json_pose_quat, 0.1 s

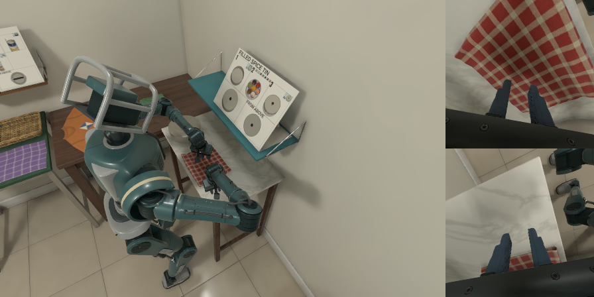R 345 -104 61, 10 14 -99, -98 16 -7, 28. L 398 100 77, 26 10 -96, -63 77 -9, 28. Base. Camera 47 -676 1084, 34 58 -74, 87 -50 1
{"right": {"position": [0.345, -0.104, 0.061], "rotation": [0.083, -0.646, 0.758, 0.022], "gripper": 0.028}, "left": {"position": [0.398, 0.100, 0.077], "rotation": [0.141, -0.341, 0.929, 0.002], "gripper": 0.028}, "base": [0.000, 0.000, 0.000]}

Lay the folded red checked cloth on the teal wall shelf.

{"right": {"position": [0.341, -0.091, 0.058], "rotation": [0.078, -0.654, 0.753, 0.014]}, "left": {"position": [0.381, 0.121, 0.077], "rotation": [0.128, -0.416, 0.901, -0.001]}}
